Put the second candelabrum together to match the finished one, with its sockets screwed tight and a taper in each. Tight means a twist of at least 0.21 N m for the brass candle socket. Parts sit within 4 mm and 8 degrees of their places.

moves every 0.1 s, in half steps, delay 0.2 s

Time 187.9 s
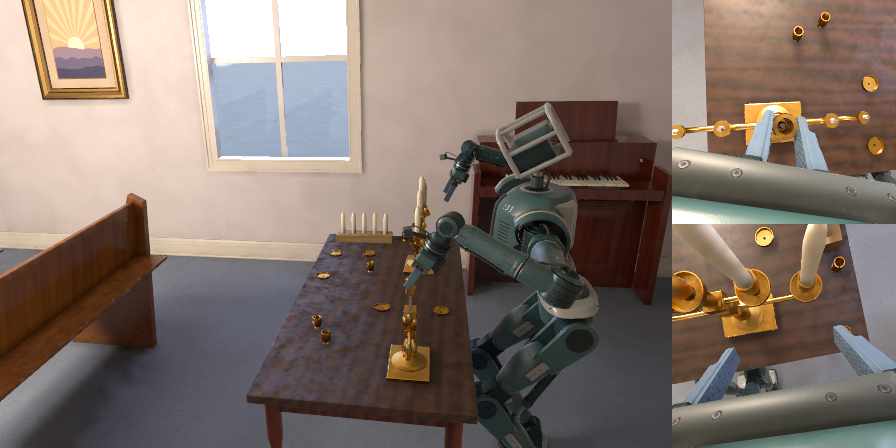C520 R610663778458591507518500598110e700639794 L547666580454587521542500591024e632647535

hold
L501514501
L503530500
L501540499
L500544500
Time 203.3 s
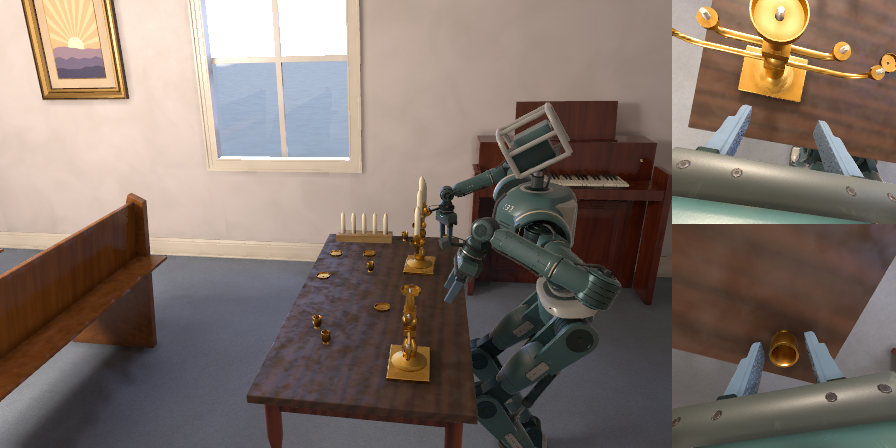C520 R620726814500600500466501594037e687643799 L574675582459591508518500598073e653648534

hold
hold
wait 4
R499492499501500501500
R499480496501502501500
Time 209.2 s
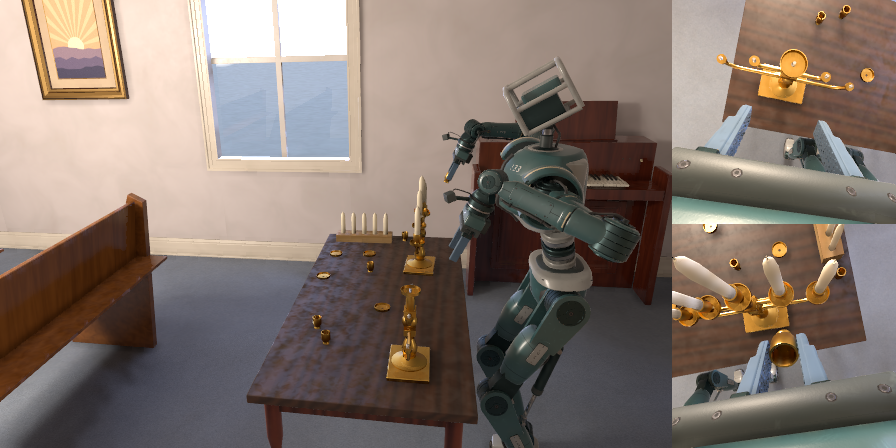C520 R610641766458591508518500598030e705602778 L574639570459591508518500598073e653613521

B495526500
B495528500
B495529500
B494530500
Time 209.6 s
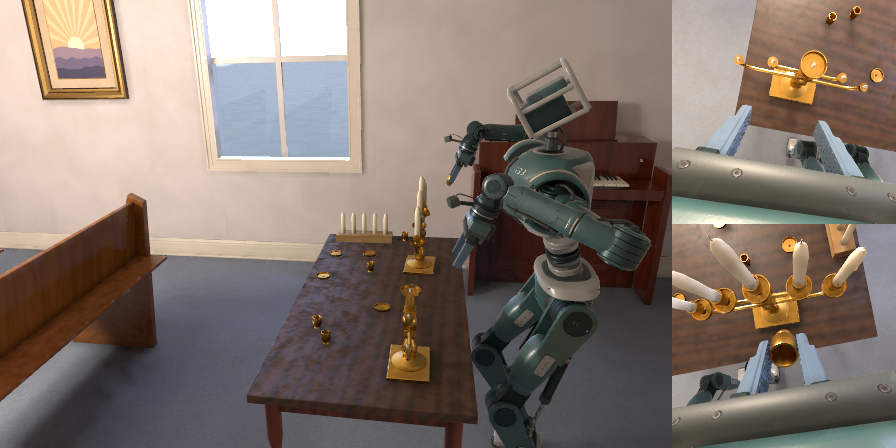C520 R610641755458591508518500598030e705602766 L574639559459591508518500598073e654613509

B494532500
B494534500
B494535500
B493536500
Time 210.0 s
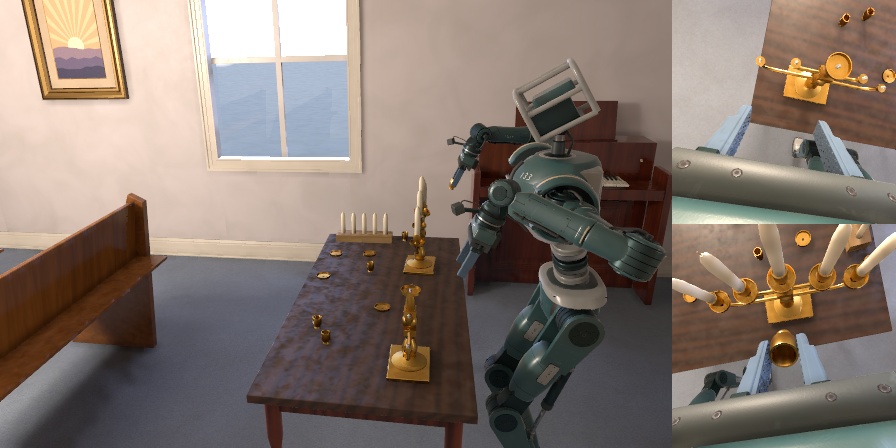C520 R610641739458591508518500598030e705602752 L574639543459591508518500598073e654613495

B493537500
B493537500
B493538500
B493539500
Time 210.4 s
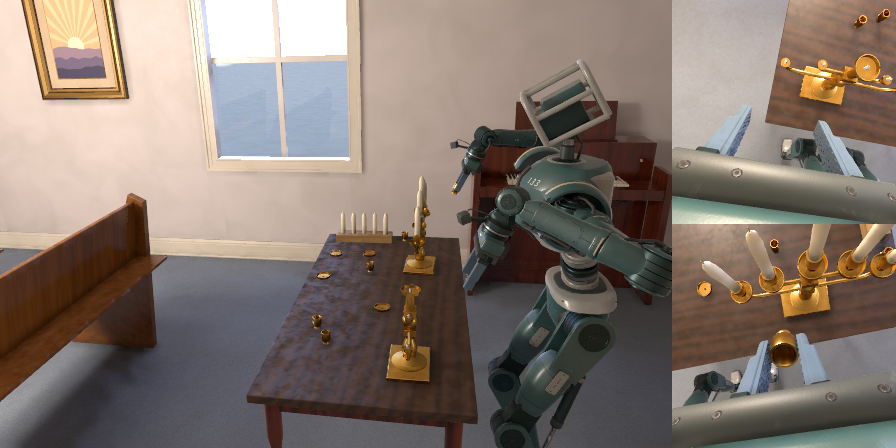C520 R610641722458591508518500598030e705602736 L574639526459591508518500598073e654613479

B493539500
B493539500
B492540500
B492540500
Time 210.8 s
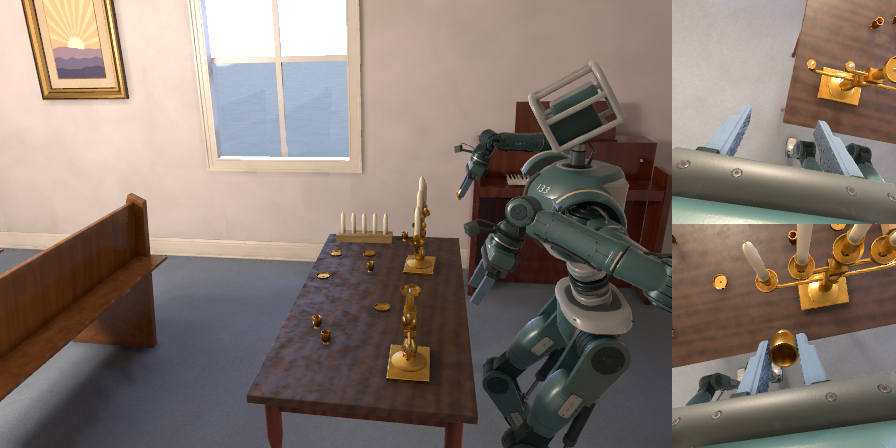C520 R610641705458591508518500598030e705602718 L574639508459591508518500598073e654613461

B493540500
B493539500
B493539500
B493539500
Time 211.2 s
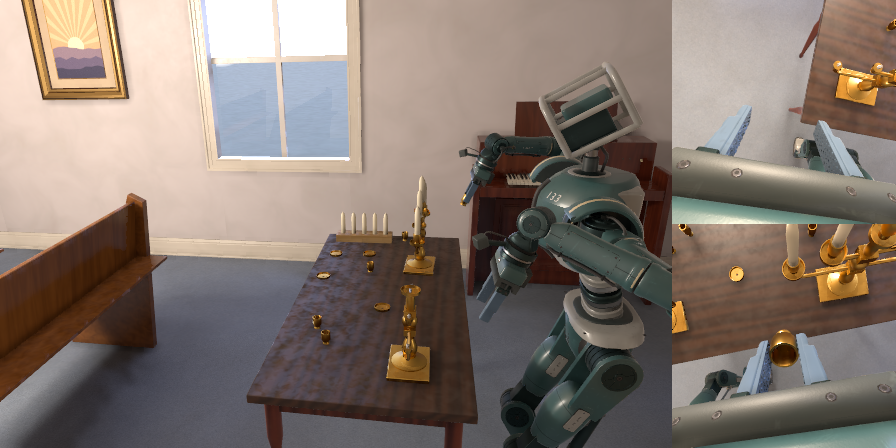C520 R610641687458591508518500598030e705602700 L574639490459591508518500598073e654613443

B493538500
B493538501
B493537501
B493535500
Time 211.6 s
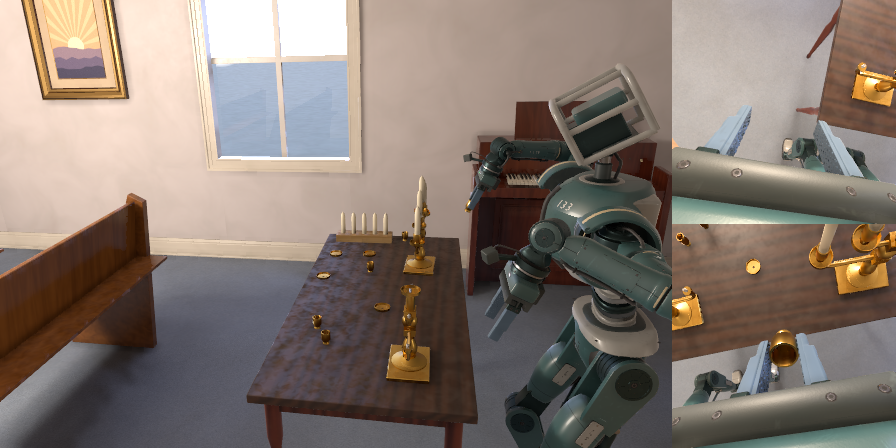C520 R610641672458591508518500598030e705602683 L574639475459591508518500598073e654613426

B493534499
B494534500
B494533500
B494531500
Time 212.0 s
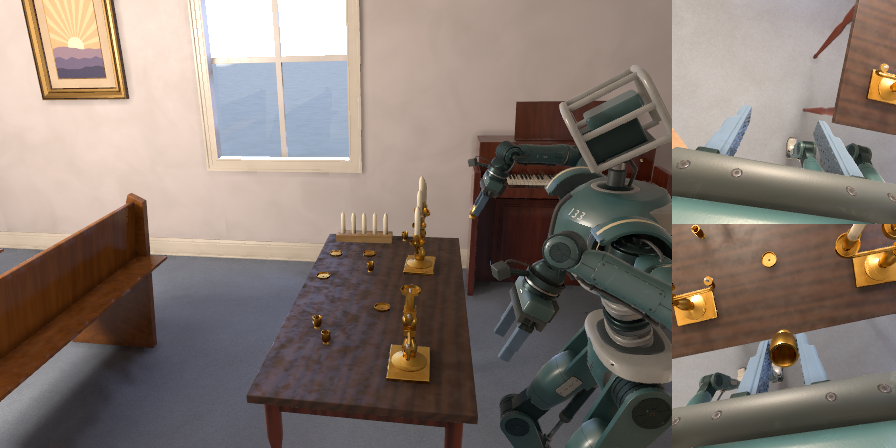C520 R611641656458591508518500598030e705602667 L575639459459591508518500598073e654613410

B495529500
B495527500
B495526500
B495524500
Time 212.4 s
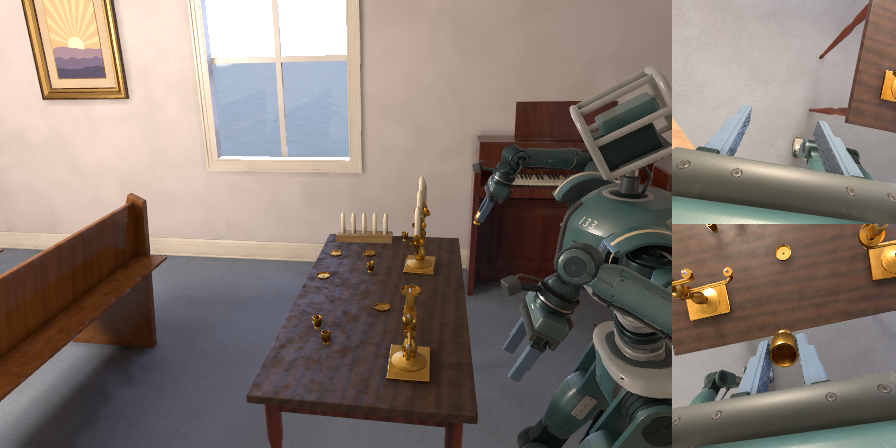C520 R610641641458591508518500598030e705602654 L575639444459591508518500598073e654613397

B496522500
B497520500
B497519500
B497517500
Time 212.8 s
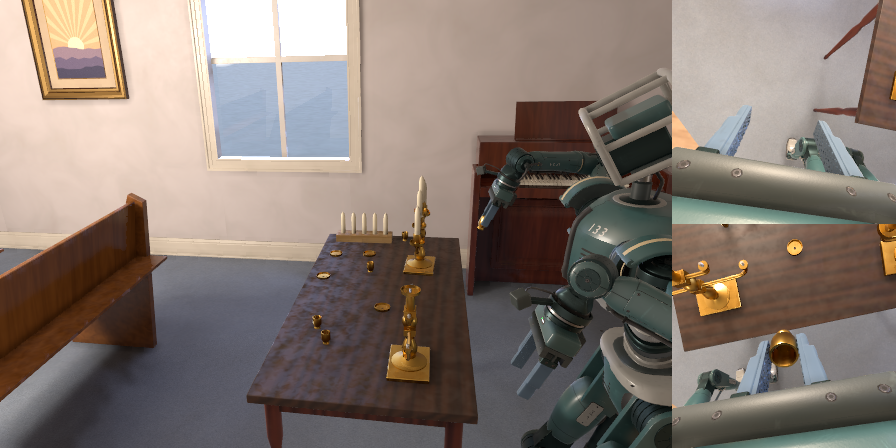C520 R611641631458591508518500598030e705602644 L575639435459591508518500598073e654613387

B497514500
B498512500
B498510500
B498508500
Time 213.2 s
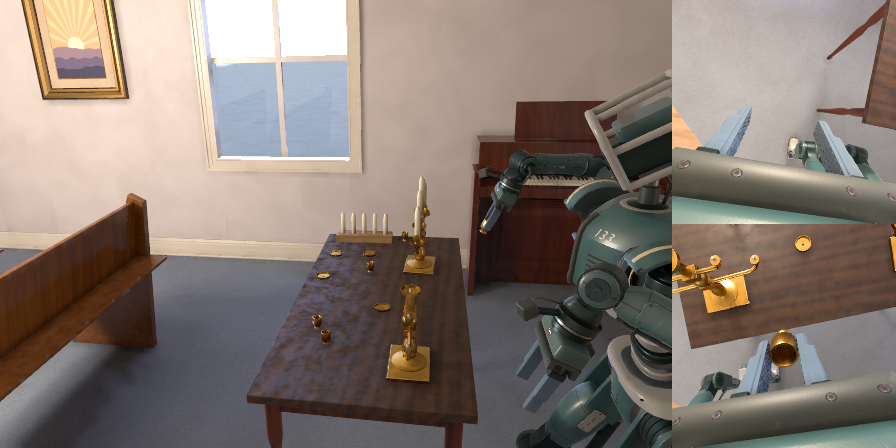C520 R610641624458591508518500598030e705602637 L575639427459591508518500598073e654613380

B499505500
B500503500
hold
B500502498
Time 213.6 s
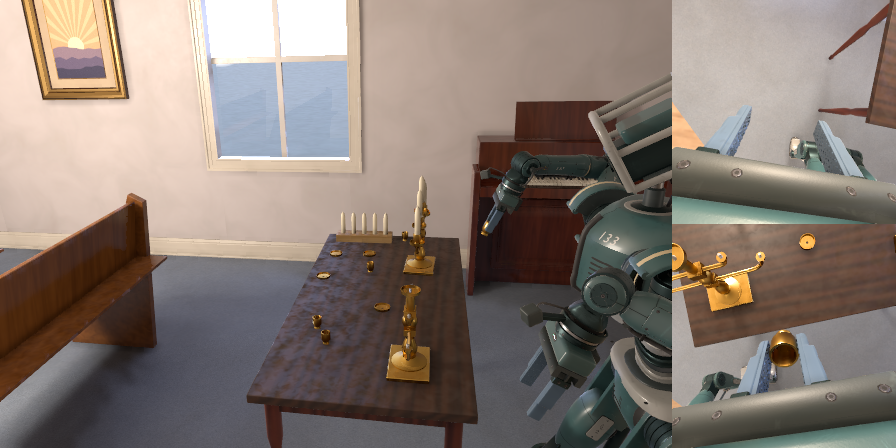C520 R611641621458591508518500598030e705602634 L575639425459591508518500598073e654613377

B500504494
B500507489
B500509485
B500511481
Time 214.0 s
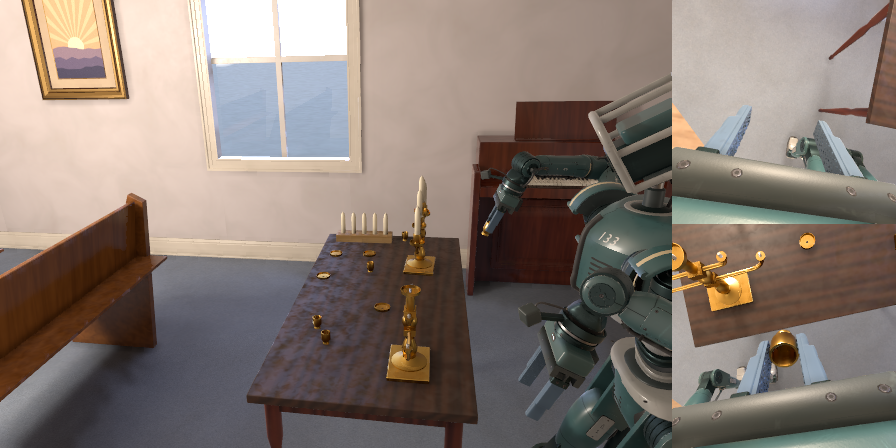C520 R612641621458591508519500598030e707602632 L574639425459591508519500598073e651613376

B500514477
B500517473
B501519469
B501520466
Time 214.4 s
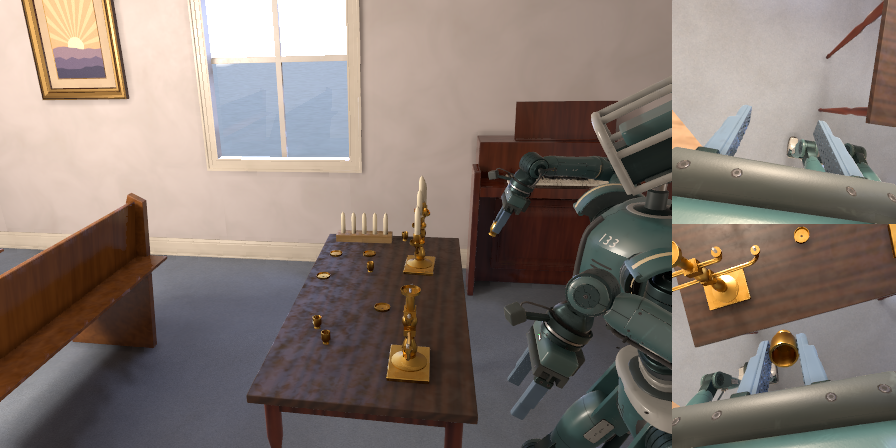C520 R618641619459591511525500597030e714602623 L567639426460591511526500597073e641613372

B501522463
B501525459
B501527456
B501529453
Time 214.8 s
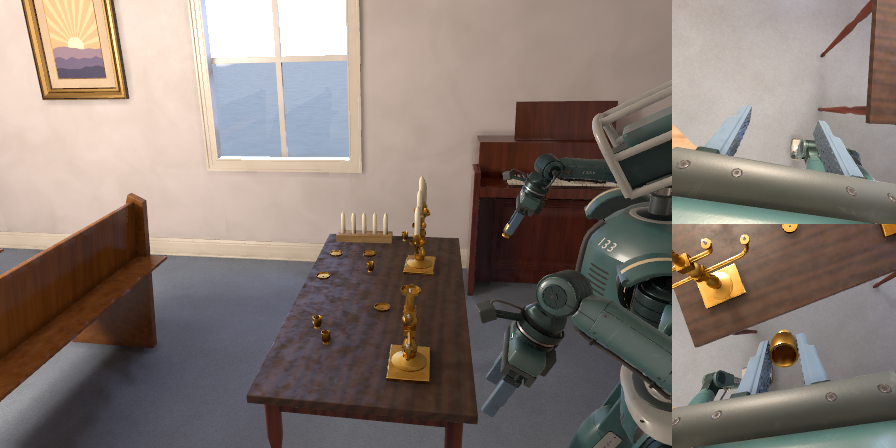C520 R629641614461591516537500593030e725602608 L555639429461591516538500593073e623613366

B501530451
B501532448
B502533445
B502534443
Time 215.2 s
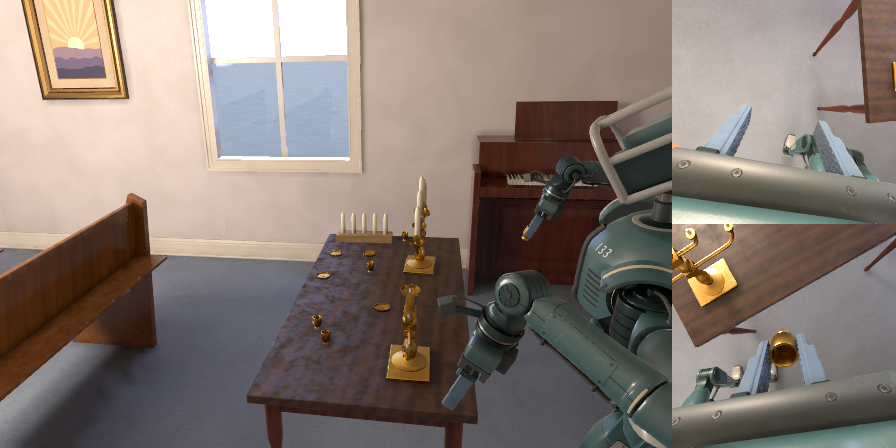C520 R642641606463591522551500586030e736602586 L541639434464591522551500586073e599613362

B502536441
B502537440
B502538439
B502538437
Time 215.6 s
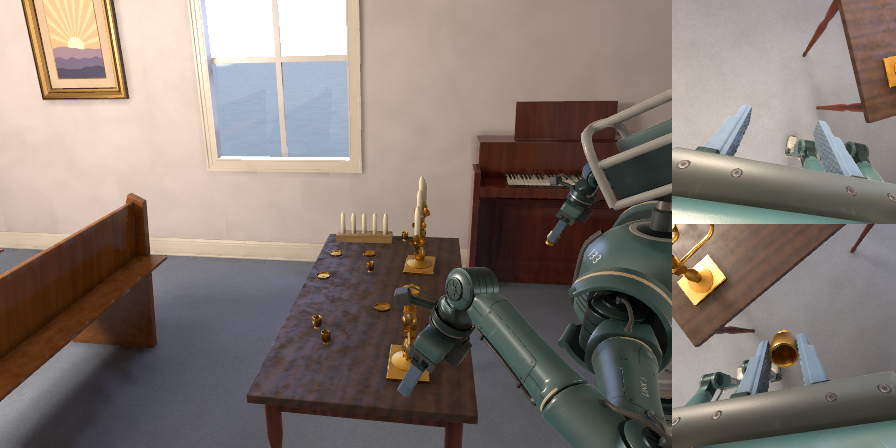C520 R656641594468591528565500576030e744602557 L525639443469591528566500575073e569613362

B502538436
B502539436
B503540435
B503540435
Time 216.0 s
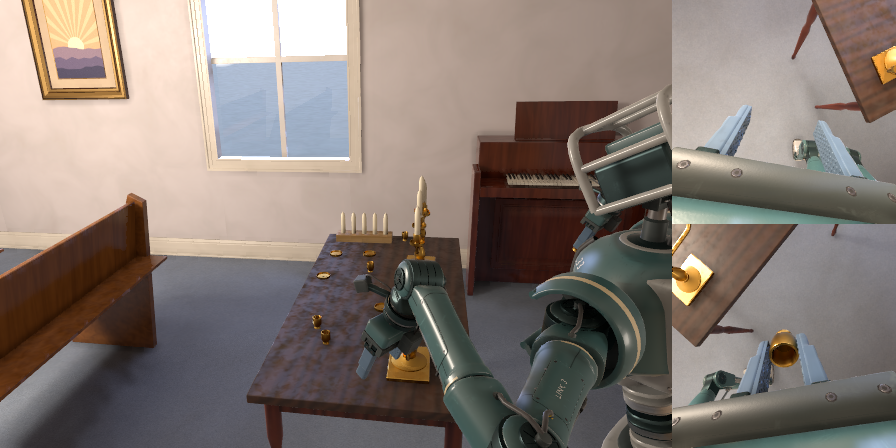C520 R667641581473591533577500563030e748602525 L512639454474591533578500563073e538613368

B502539435
B502539436
B502539436
B502538437
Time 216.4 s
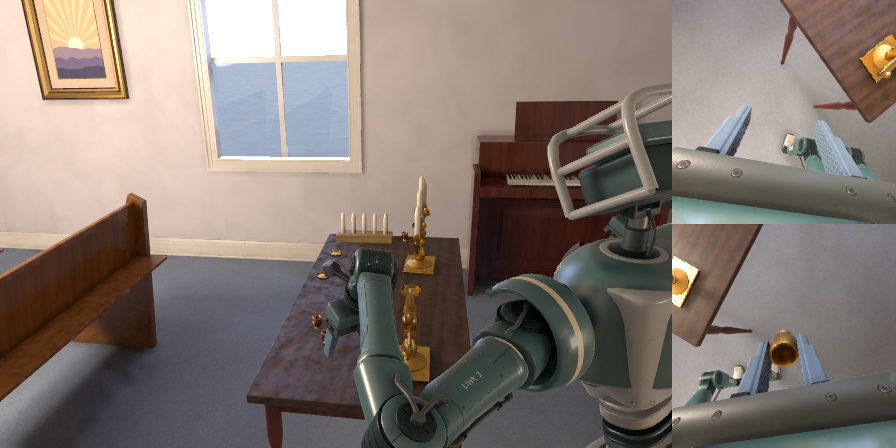C520 R676641563480591538588500547030e745602493 L500639470481591537589500546073e508613380

B502537439
B502537440
B502536441
B502534443
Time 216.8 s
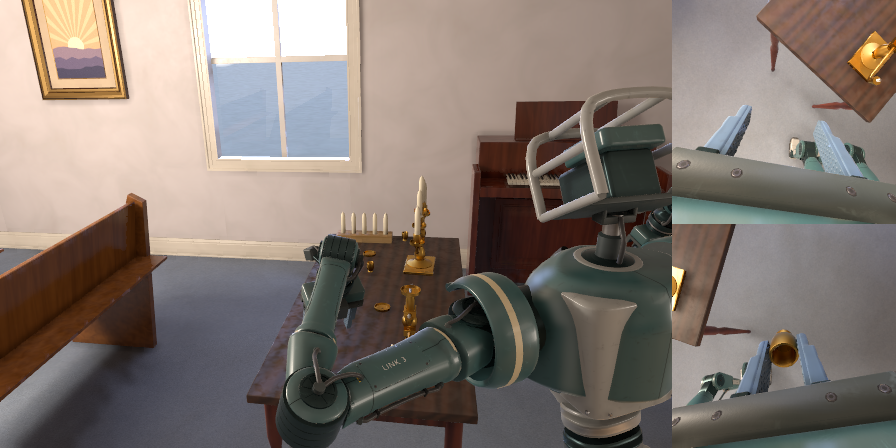C520 R682641545488591541596500529030e736602463 L491639487488591540596500528073e482613397

B502533445
B502532448
B501530451
B501528454
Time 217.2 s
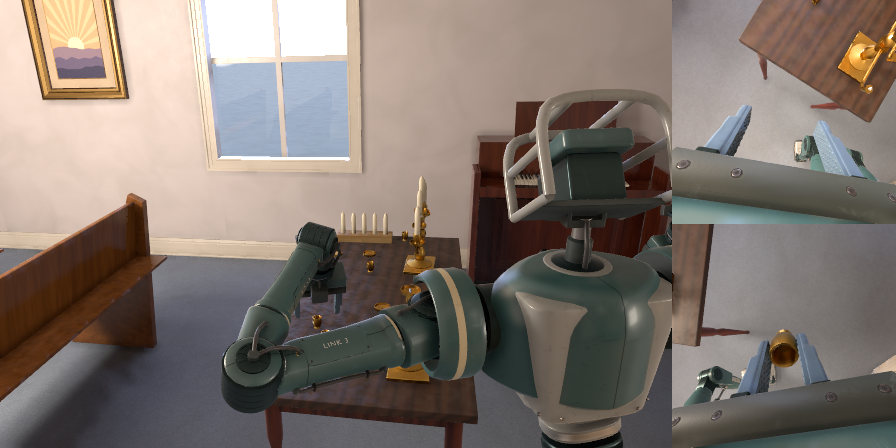C520 R684641525496591542600500510030e723602438 L485639506496591542600500509073e462613417

B501527456
B501525459
B501522463
B501520466
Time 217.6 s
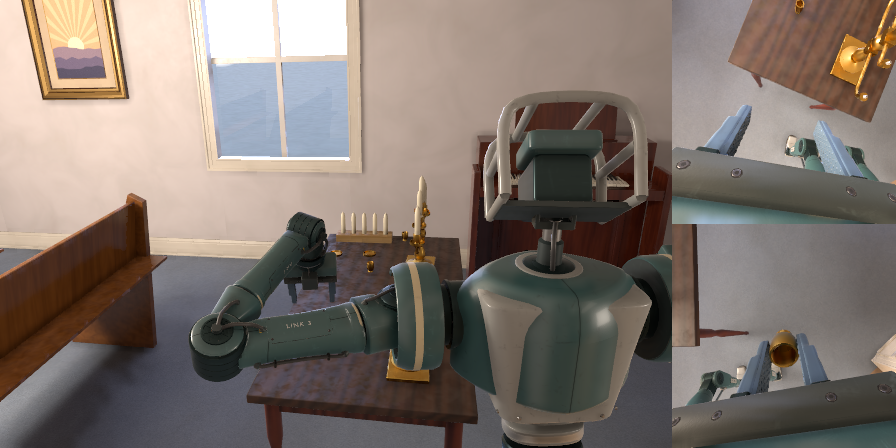C520 R683641512502591542600500496030e710602420 L484639519502591542600500496073e448613434

B500519469
B500517473
B500514478
B500511482
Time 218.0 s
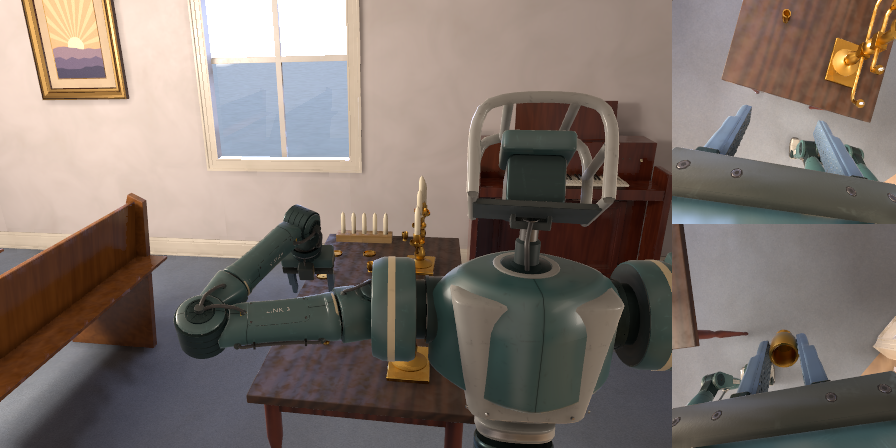C520 R682641502506591542599500487030e699602408 L484639529506591541599500486073e440613448

B500509485
B500506489
B500504493
hold
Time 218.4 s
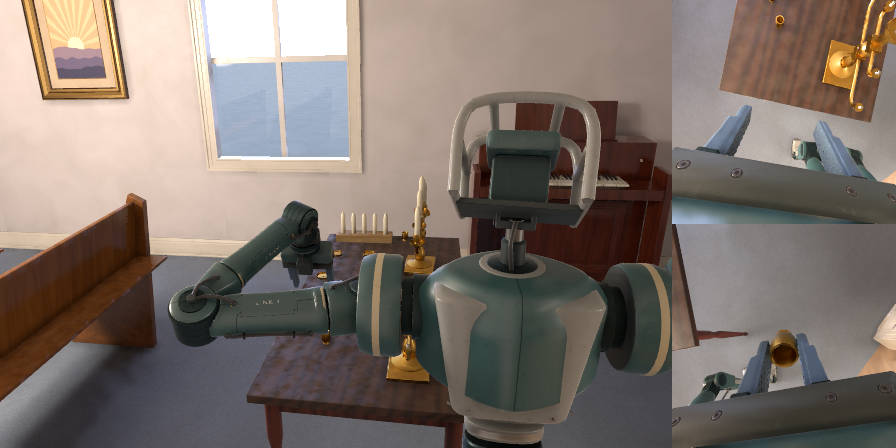C520 R681641498508591542598500482030e694602403 L484639533508591541598500482073e437613454

hold
hold
hold
B500502500
B500505500
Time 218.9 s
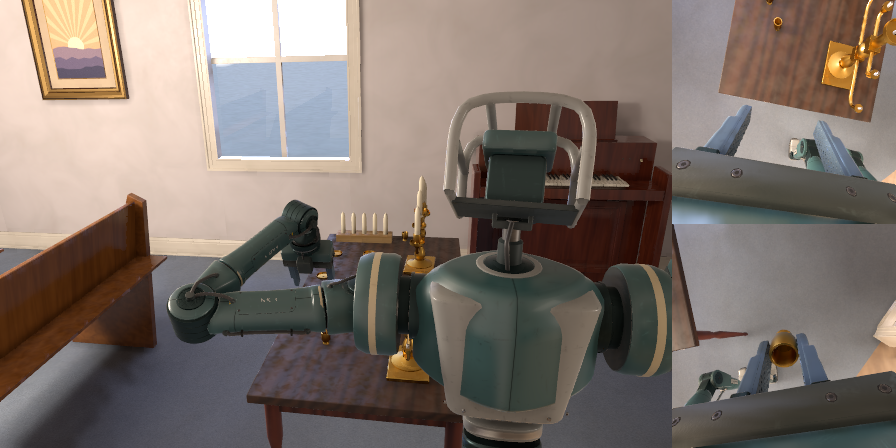C520 R681641497508591542598500482030e693602402 L484639534508591541598500481073e436613455

B500507500
B500509500
B500512500
B500514500
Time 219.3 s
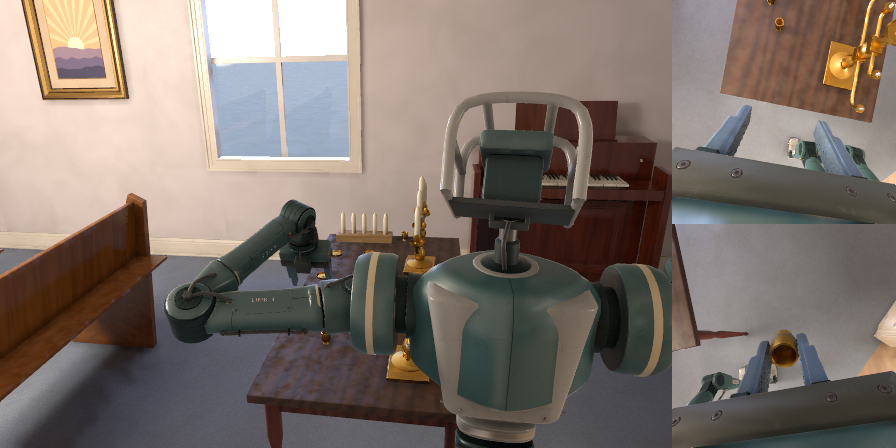C520 R678641498508591542598500482030e690602403 L481639535508591541598500481073e434613456

B500516500
B500517500
B500519500
B500522500
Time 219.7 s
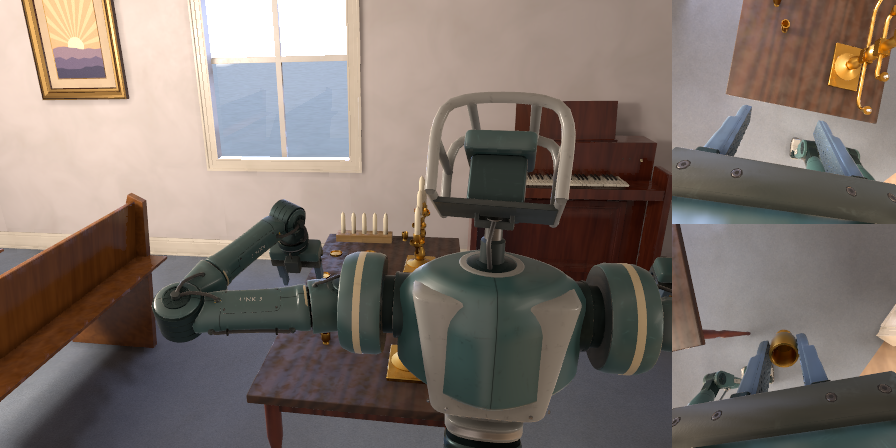C520 R671641499508591542598500482030e684602404 L475639536508591541598500481073e427613457

B500524500
B500525500
B500527500
B500529500
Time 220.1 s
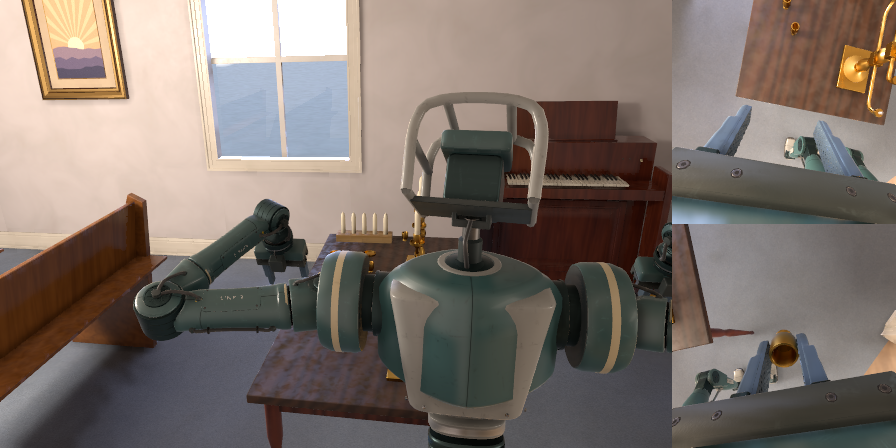C520 R662641501508591542598500482030e674602406 L466639537508591541598500481073e417613459

B500530500
B500532501
B500533501
B500534500
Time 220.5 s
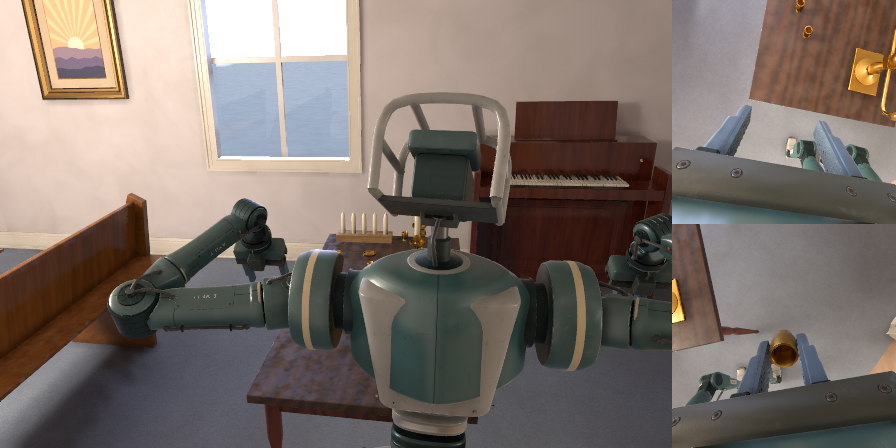C520 R650641503508591542598500482030e661602409 L453639540508591541598500481073e404613461

B500535500
B500537500
B500537500
B499538500
